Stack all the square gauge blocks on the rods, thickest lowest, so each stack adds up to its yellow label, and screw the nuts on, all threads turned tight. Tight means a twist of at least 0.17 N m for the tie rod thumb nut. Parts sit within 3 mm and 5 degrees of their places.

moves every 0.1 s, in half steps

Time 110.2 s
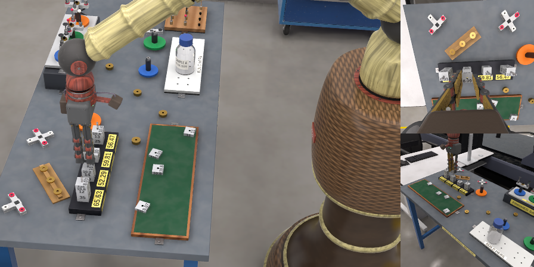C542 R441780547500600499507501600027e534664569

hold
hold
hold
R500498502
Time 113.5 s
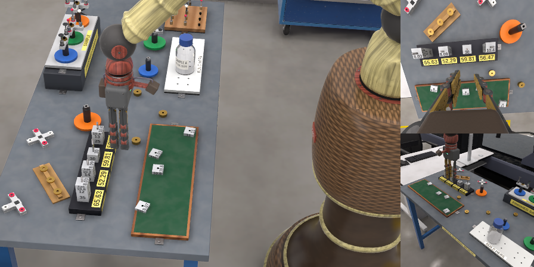C542 R463780564499600499511501599037e545645578

R589516567502508500500
R589516567502506500500
R589518567500506500500
R587518568500506498500
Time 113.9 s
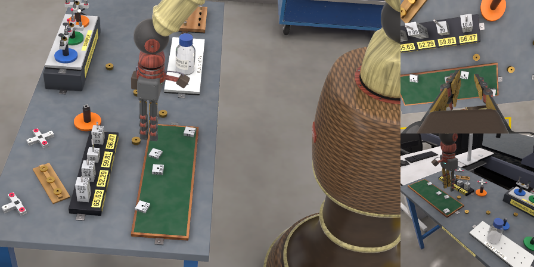C542 R481784577498600499516501599037e552638584

R587522568502506498500
R580520563502506498500
R572522555500506500500
R560520545500506500500
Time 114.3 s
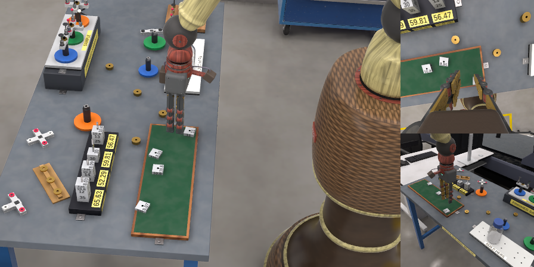C542 R497789590499600499520501598037e557634591

R548520535
R529516523
R517514513
R507506507
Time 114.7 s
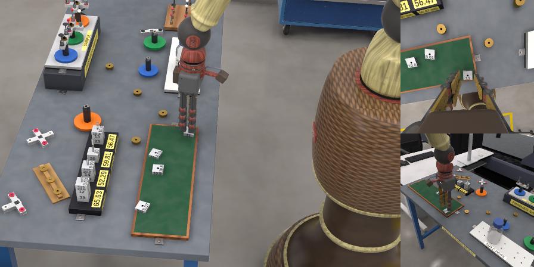C542 R504794595499600499522501598037e558635594

hold
R502496502
hold
hold
R502506500
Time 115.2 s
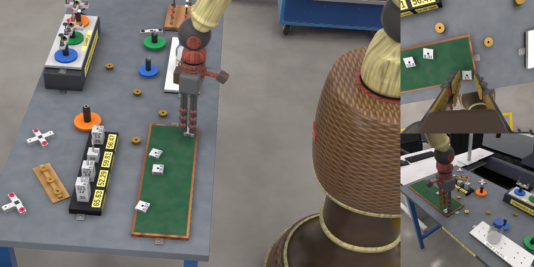C542 R504794595499600499522501598037e558635594

R502516500
R502522502
R500520502500500500481
R502514502
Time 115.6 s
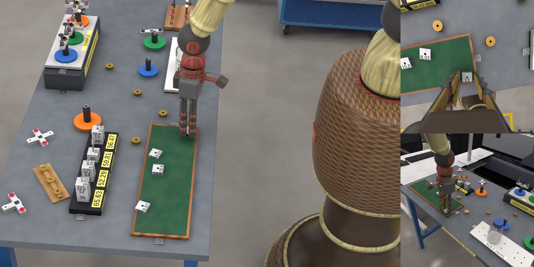C542 R504798595500600499522501598037e555638594

R502508502
hold
hold
hold
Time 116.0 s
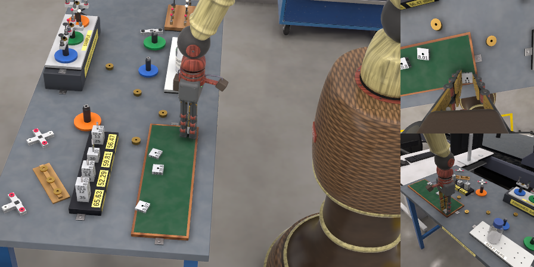C542 R504800595499600499522501598027e555639594

hold
hold
R500482500
R493466495
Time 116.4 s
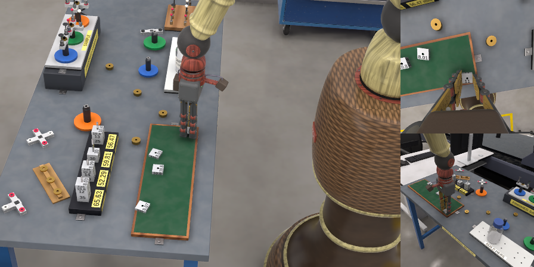C542 R504799595500600499522501598027e555638594

R466452484
R441450473500498500500
R419452462500494500500
R411458455500492500500
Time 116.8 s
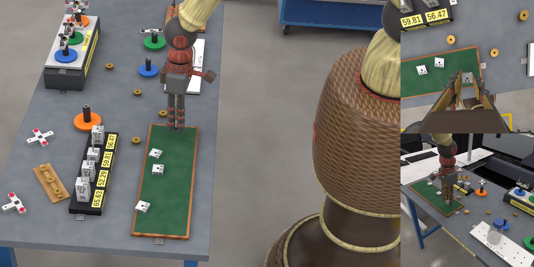C542 R494790590499600500520500598027e555636591

R407464454500492500500
R405466454498494500500
R405468454498494500500
R405468454498492502500
